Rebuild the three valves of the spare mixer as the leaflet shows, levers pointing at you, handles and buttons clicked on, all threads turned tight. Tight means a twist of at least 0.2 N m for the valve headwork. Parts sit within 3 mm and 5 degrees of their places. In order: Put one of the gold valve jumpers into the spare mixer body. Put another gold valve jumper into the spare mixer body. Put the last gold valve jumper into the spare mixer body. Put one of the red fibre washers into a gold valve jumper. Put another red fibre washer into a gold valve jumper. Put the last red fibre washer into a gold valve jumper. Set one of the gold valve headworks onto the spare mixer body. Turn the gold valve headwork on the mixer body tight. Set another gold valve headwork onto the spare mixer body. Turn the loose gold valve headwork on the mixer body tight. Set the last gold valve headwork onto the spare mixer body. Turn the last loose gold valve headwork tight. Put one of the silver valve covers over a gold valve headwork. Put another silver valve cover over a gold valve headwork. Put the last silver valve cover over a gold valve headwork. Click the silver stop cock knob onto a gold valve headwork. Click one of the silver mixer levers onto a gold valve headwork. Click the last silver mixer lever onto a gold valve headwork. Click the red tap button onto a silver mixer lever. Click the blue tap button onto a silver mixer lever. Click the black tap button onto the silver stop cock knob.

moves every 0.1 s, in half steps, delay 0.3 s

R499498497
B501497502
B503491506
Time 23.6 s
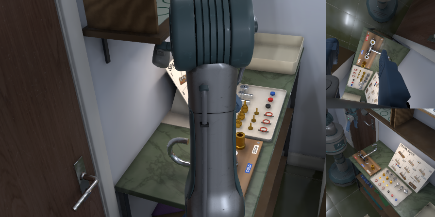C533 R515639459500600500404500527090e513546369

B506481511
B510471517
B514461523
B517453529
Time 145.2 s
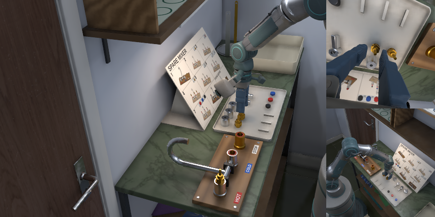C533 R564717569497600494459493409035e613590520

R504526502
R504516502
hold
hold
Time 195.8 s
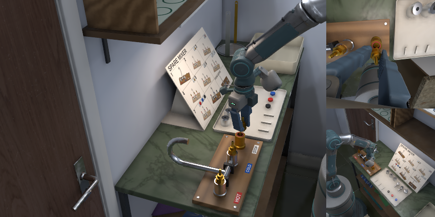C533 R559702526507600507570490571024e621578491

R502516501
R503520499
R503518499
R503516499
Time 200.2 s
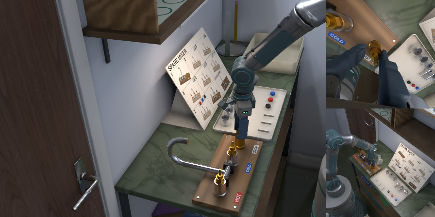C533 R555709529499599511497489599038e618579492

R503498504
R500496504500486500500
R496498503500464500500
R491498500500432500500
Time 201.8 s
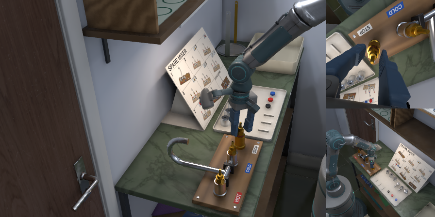C533 R551709523494600498410494457038e617580494

R521498493498380499500
R521498497500380500500
R522498500500378500500
R522498504498378499500
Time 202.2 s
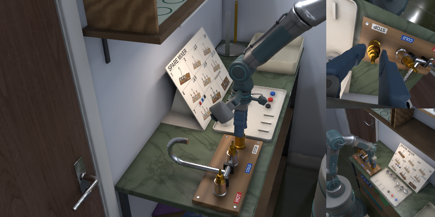C533 R554708520498600493473493404038e617580494

R520498510498378499500
R517498515500380500500
R514498516500380500500
R512498517501380498500
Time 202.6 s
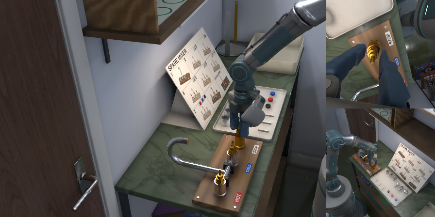C533 R558709521504600494554493416038e618580494

R506498519501378498500
R500496518500378500500
R496496516500380500500
R493498510502414501500
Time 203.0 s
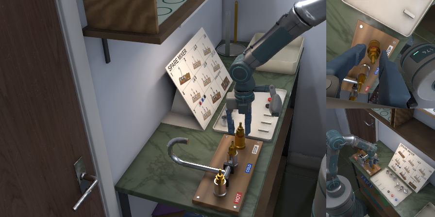C533 R560709524507600499598493484038e617580494

R493498501502458501500
R496498498
hold
hold
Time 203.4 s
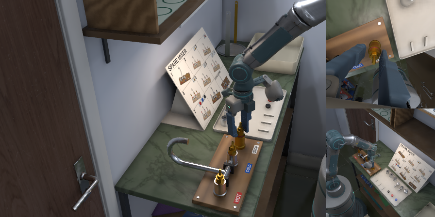C533 R558709527506600503586493551038e617580494

R501498498500502500462
hold
hold
hold
hold
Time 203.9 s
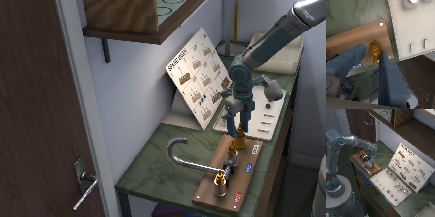C533 R558709527506600504585493552038e617580494

hold
hold
hold
R501498498499506502500
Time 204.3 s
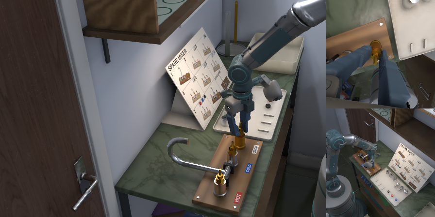C533 R558709527507600504585492552025e616580494

R502498496499524502500
R503498495499550502500
R503498490499582502500
R502498487501604503500
R500498487501618503500
R496498487501622503500
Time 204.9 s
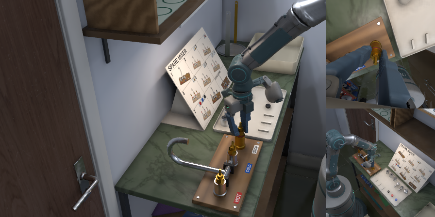C533 R558709526507600503592492538025e616580494

R493498487501622503500
R492498489501622503500
R488498492501622503500
R487498494503622504500
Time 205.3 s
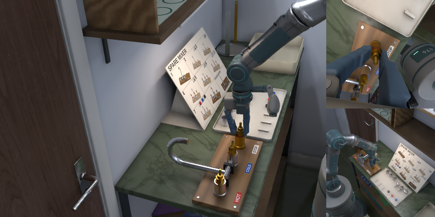C533 R558709524508600498592492463025e616581495

R486498497503622504500
R487498500503622504500
R487498504504622502500
R487498507504622500500
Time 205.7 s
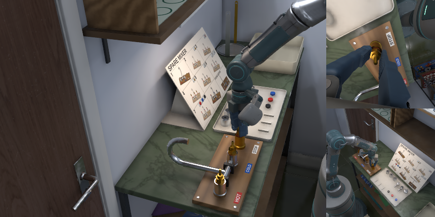C533 R556709522504600492534491406025e616581495

R488498510504620500500
R492498512504620500500
R494498513505620498500
R497498514505620498500
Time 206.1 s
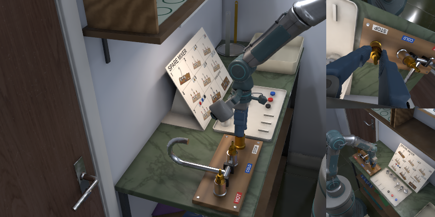C533 R554709522497600492452491413025e617580495

R501498516504620497500
R504498515502622496500
R506498514502622496500
R509498513502620496500
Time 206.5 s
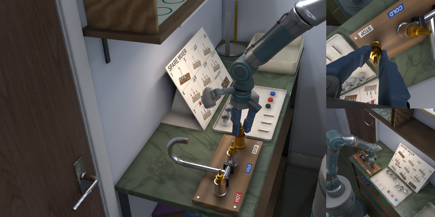C533 R552709524492600497403492478025e618580494

R513498511500620496500
R513498509499620497500
R515498505499622497500
R514498503499608497500
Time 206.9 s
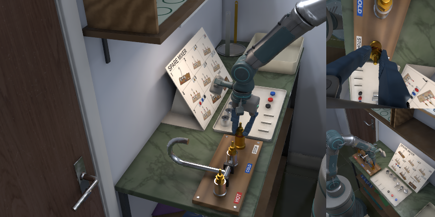C533 R552709527493600504419492558025e618580494

R511498501498566499500
hold
R503498499
R503498499498500499500
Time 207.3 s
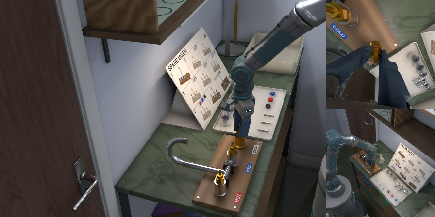C533 R555709528498600508487492599025e618580493

hold
hold
R503498499498500499513
hold
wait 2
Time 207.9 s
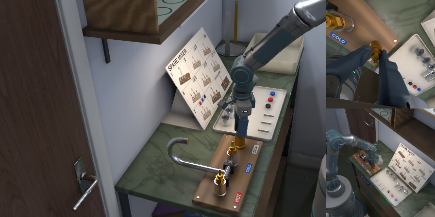C533 R555709528500600508497492600025e617580493

hold
hold
R503498499
R502498501
R503498504
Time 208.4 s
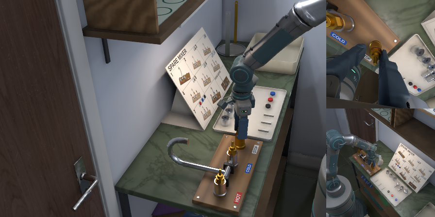C533 R555709529500600507497493600038e617580494

R500498504500484500500
R496498503500464500500
R491498500499434502500
R487498498499406502500
R487496494500388500500
R487496489500380500500
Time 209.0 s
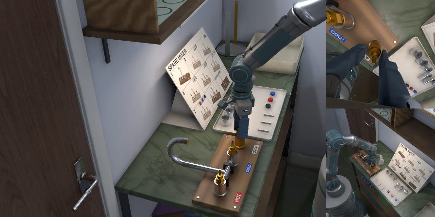C533 R554709529500600507486493599038e617580494

R490498484500378500500
R494498481499378502500
R499498479499380502500
R502496479497380501500
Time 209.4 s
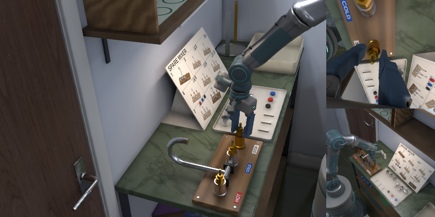C533 R551709528495600505425493565038e617580494

R505498480498378499500
R509498482500378500500
R515498483499378502500
R519496485497380501500
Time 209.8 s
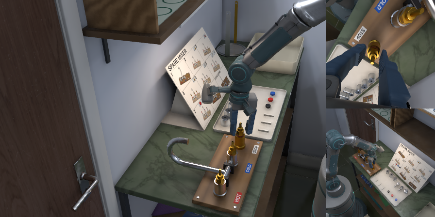C533 R550709524493600499401493487038e617580494

R521496490498380499500
R521498495498378499500
R521498497498378499500
R521498502498378499500
